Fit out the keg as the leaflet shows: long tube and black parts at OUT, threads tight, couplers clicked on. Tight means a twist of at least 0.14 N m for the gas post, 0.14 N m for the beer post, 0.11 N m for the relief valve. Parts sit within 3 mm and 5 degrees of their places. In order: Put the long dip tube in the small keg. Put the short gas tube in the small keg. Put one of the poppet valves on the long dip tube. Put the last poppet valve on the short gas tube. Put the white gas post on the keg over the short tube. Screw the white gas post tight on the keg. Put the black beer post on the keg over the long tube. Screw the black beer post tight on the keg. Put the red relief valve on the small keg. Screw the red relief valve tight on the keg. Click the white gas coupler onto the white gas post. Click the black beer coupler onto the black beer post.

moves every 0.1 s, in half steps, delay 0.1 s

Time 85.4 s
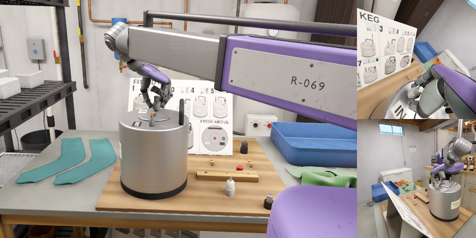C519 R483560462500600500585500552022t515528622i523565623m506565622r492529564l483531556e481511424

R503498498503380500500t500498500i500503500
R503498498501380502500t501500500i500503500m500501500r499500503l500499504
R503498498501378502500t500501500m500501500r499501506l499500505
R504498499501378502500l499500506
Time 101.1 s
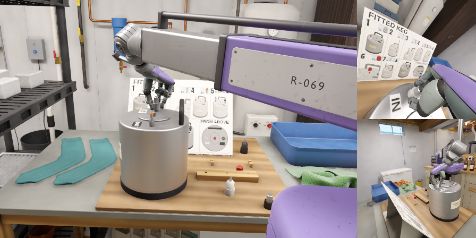C519 R483561462499600501582501557017t515530622i524561623m506562623r492528566l484531557e480512424

R500496497499612498500
R500496497499574498500t502517494r500500498
hold
R500494497497506500500
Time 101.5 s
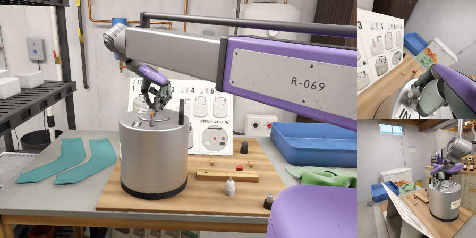C519 R483561462500600501600500508017t514530622i524561623m506562623r492528565l483531556e473512436

hold
hold
Rt501509497i499496499m500495498
R500496497500498500500t500499500i500499500m500499500r500500501
R500496497500490500500i500501500m500501500r500500501
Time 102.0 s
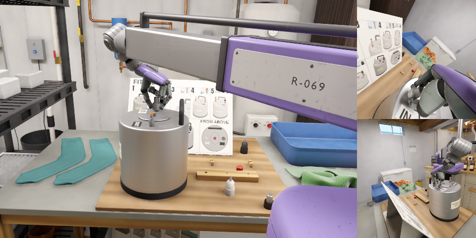C519 R483561462500600500600500508019t514529622i524562623m506563623r492528565l483531556e472512437

R500498497500476500500r500500499
R502498496500440500500t500499500i500501500m500501499r500500499
R502498496500406500500
R502496496500384500500t500495500i500505500m500505500r500500501
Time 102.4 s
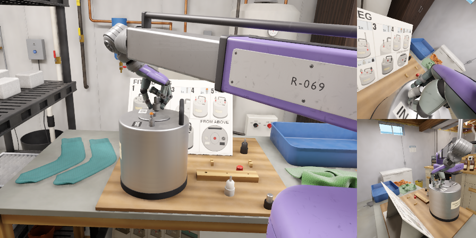C519 R483561462500600500590500543022t514528622i524564623m506565623r493528565l483531557e477512428

R502498499501380502500t500496500i499507500m500506500r500500504l499500502
R503498498501378502500t500499500i499506499m500504500r499502509l499500509
R503498498501378502500i500502499m500501500r499502509l500500510
R503496498501378502500t501501500i500499500m500499500r499502507l500501509
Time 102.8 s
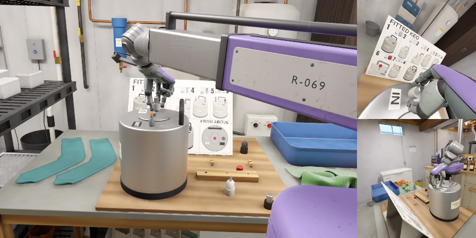C519 R482561462501600499530501595030t514525622i524571623m506570623r492530573l483531564e494512415

R504498499502378503500l500500504
R504498499502378503500r500501502l500501502
R504498499501380504500l500501502
R503498500500380503500l500501502
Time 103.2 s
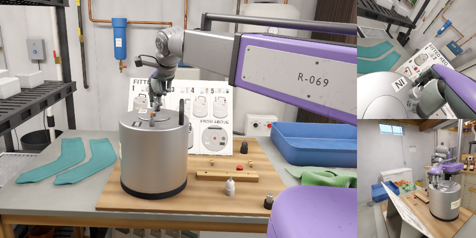C519 R482561461501600499451501587029t515525622i524569623m506569623r492531578l482532568e513512418

R504498502500378503500l500501502
R503498500500378503500l500500502
R503496500498380504500
R503496500498380504500
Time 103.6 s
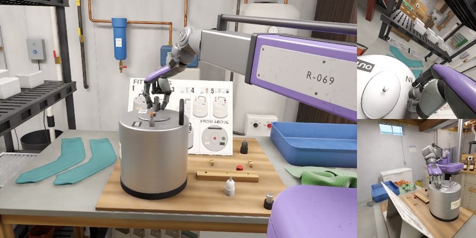C519 R482561461501600500403501523029t515525622i524569623m506569623r492532578l482532570e521512436

R503498500497386502500
R503498500497424502500
R503498500497466502500
hold
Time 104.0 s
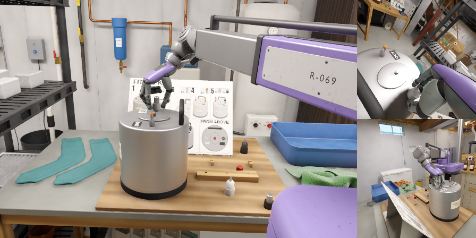C519 R482561462500600500405500470029t515525622i524569623m506569623r492532578l482532570e519512451

hold
hold
Rt500503500i500495500m500496500
Rt500505500i500494500m500495500
Rt500505500i500493499m500495500
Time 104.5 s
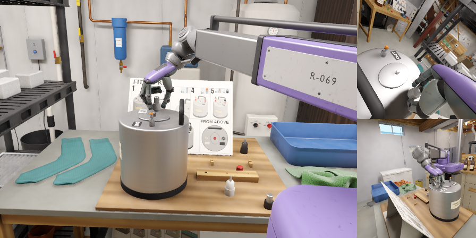C519 R482561462500600499405499469025t515527622i524566623m506567623r492532578l482532570e519512451

R503496498500502500500t500505500i500493499m500495500
R502496496500504500500t500499500i500499500m500495500
R503498498500508500500t500505499i499498500m500498499
R503498498500518500500t501512496i499495499m500495497r500499496l501500498
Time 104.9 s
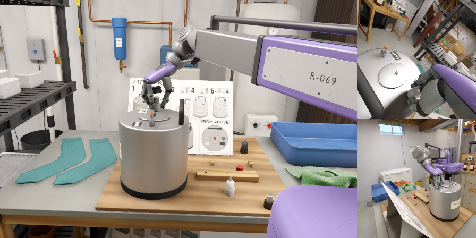C519 R482561462500600499404499471020t515528623i524563623m506563624r492532578l482532570e519512451

R503498498500536500500t502515495i499494499m500494497l501499496
R502498496502568499500r500499496l502499496
R502498496502596499500t502514495i499492498m499492497r500499496l502499496
R502496496502614499500t503516495i499491498m499491497r500499496l502500496
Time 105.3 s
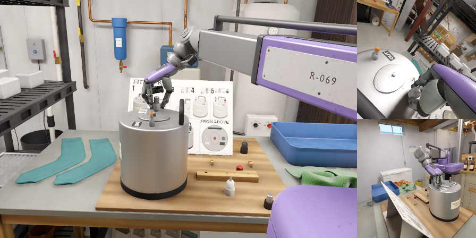C519 R483561462500600499400500504018t515531622i524563623m507563623r492530575l483531566e522512439

R502496499500618500500t503517494i498490497m499490496r500499496l501499496
R503496498503618500500t504518494m500489496r500499496l501499496
R502498496503618500500r500499496l500500497
R502496496503618500500i498489497r500499496
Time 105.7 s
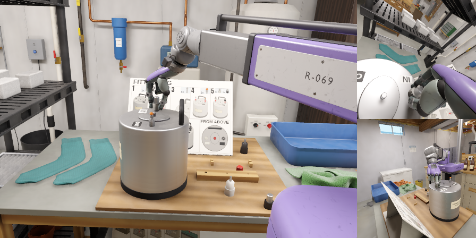C519 R483561462500600499433501574017t515531622i524563623m506563623r492529570l484530561e516512421

R500496497502618499500r500499496l500501498
R500496497502616499500t502517494r500500496
R500496497500618497500
R502496499500620497500
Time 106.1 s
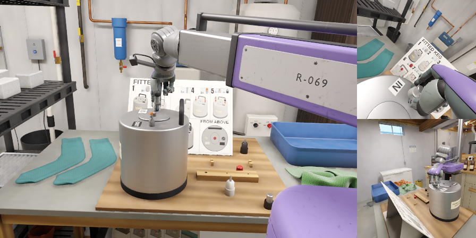C519 R483561462498600499506501600017t515531622i524563623m507563623r492528566l483531558e499512414

R502496499500618497500r500500497l500500499
R502496499500618497500
R500496497500618497500
R500496497498620497500
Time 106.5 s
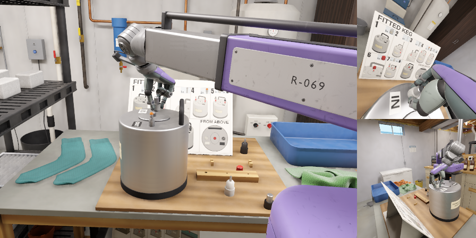C519 R483561462498600501576501565017t515531622i524562623m507562623r492528564l483531556e480512424

R502496499498612497500
R502496499498574497500
R502496499499532498500
Rt504519493i498490498
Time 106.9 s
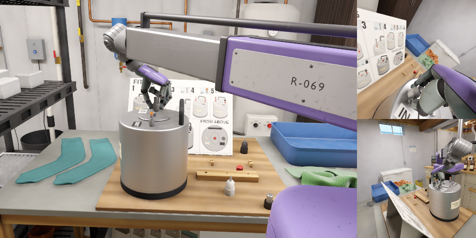C519 R483561462500600501600500509017t515531622i524562623m507562623r492528564l483531556e473512436

Rt503516494i498492498m499492496
hold
Rt501508497i499496499m500496498
R502496496t500501500i501500500m501500500r500500501
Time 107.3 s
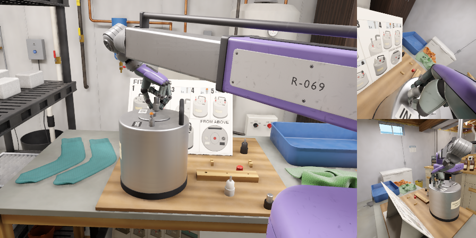C519 R483561462500600500600500508017t515530622i524562623m506562623r492528564l483531556e472512437

R502496496500494500500t500499500i500501500m501501500r500500501
R500496497500486500500i500501500m500501500r500500499
R502498499500460500500i500501500m500501500r500500499
R502498499500422500500t500499500i500501500m500501500
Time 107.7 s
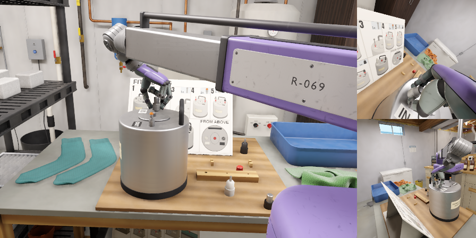C519 R483561462500600500598500519021t515528622i524564623m507565623r492528565l483531556e473512434

R503498498500392500500t500496500i500507500m500505500r500500501l500500501
R502498496501380502500i500505500m500506500r499501506l500500502
R503498498501378502500t500498500m500504500l500500508
R503498498501378502500i499500500m500501500r499502509l500500510
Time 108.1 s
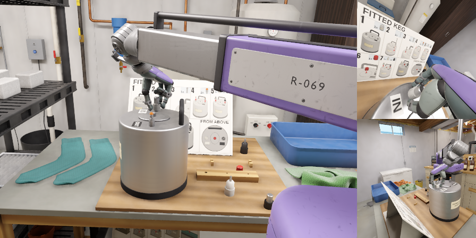C519 R482561462500600499558501582030t515525622i524569623m507570623r492529569l483531560e487512419

R503498498501378502500t500501500m500499500r500502507l500500507
R503498498502378503500r500501503l500500502
R504498499502380503500r500501502l500501503
R504498499502378503500l499502505
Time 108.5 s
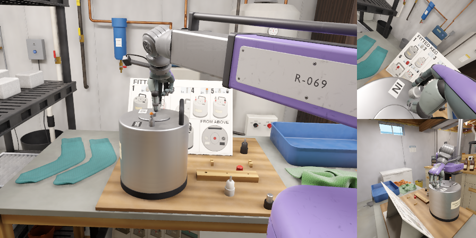C519 R482561461501600499479501598029t515526622i523569623m507569623r492531576l483531566e507512415

R504496499500378503500r500500502l500501503
R503496500500380503500r500500501l500501502
R503498500498380504500
R503498500498378504500l500501501
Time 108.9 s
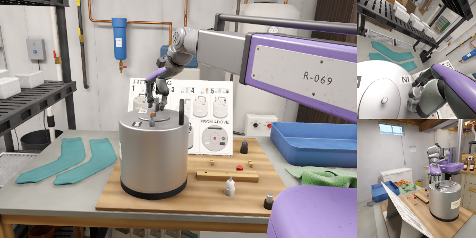C519 R483561461502600500414501552029t515526622i523569623m507569623r492531578l482532570e520512428

R503498500498378504500
R503496500498378504500l500500501
R503496500497402502500
R502496499497446502500
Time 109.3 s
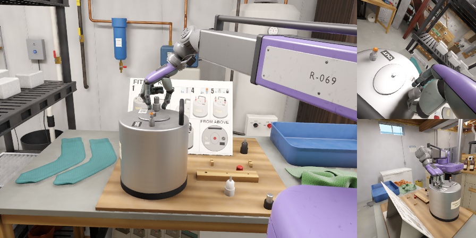C519 R483561462500600500403500477029t515526622i523569623m507569623r492531578l482532570e520512449

R502498499
hold
hold
Rt500503500i500497500m500498500
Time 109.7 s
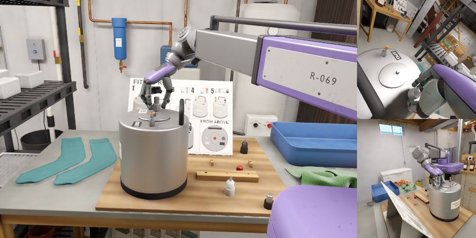C519 R483561462500600499405500469029t515526622i523569623m507569623r492531578l482532570e519512451

Rt500506500i500494500m500494500
R502498499500502500500i500493500
Rt500501500i500493499m500494500
R502498499500504500500t500504498i500498499m499498499
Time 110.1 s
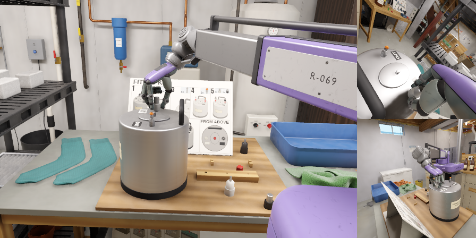C519 R483561462500600499405500470021t515529623i524564623m507564623r492531578l482532570e519512451

R502498499500506500500t501512496i499495499m499495498r500499497l501500498
R504498499500518500500t502519493i499493498m499493496r500499496l501499496
R503496498500536500500t502520493i499490498m500491496r500499496l502499496
R502496499502570499500r500499496l502499496
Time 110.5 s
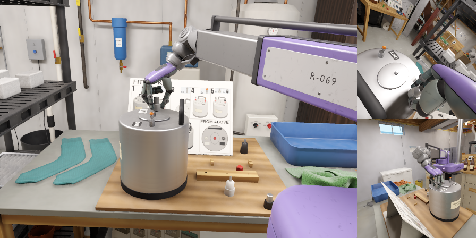C519 R483561462500600499402500482017t515531622i524563623m506563622r492530575l483531567e521512448

R500496497502598499500t502517494r500499496l501500496
R502496496503614500500t503518494r500499496l501499496
R502498496503616500500r500499496l501499496
R503498498503618500500r500499496l501500496
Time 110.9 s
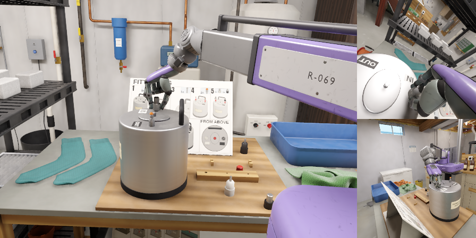C519 R483561462500600499414501551017t514531622i525562623m507563622r492529571l484530561e521512429

R502496499502618499500r500499496
R500496497502618499500i497491498r500499496
R500498497502618499500t504518493r500500496l500500498
R502498499502616499500
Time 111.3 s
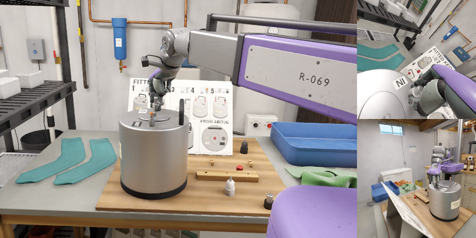C519 R483561462499600499476501597017t514531622i524562623m507563622r492528567l484531558e509512416

R502496499502618499500
R502496499502620496500t505518493r500500497
R502496499500620497500
R502496499499620496500
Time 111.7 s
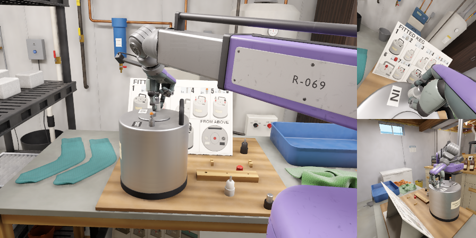C519 R483561462498600501553500585017t515531622i524562623m506563622r492528565l484530556e489512417

R502496499498618497500
R502496499498618497500
R502496499499612498500
R502496499498574497500
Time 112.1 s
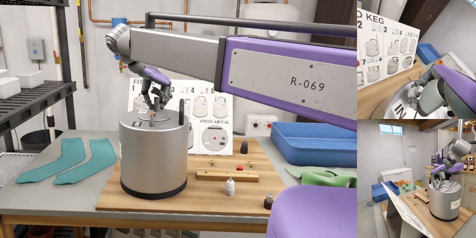C519 R483561462499600502598500522017t515531622i523562623m506563622r492528565l484530556e474512433

R502496499498532497500
R502496499497506500500
hold
hold
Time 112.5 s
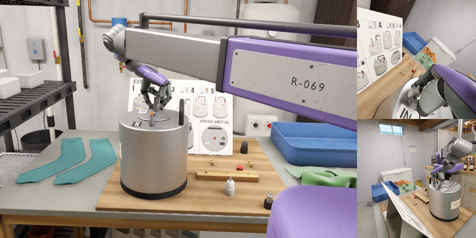C519 R483561462500600501600500508017t515531622i523562623m506563622r492528565l484530556e473512437

Rt502510497i499495499m500496499r500500499
R503496498500498500500t500501500i500501500m500499500r500500501
R503496498500490500500t500499500m500501500r499500500
R502498499500476500500r500500499
R502498499500442500500t500500499i500501500m500501499r500500499
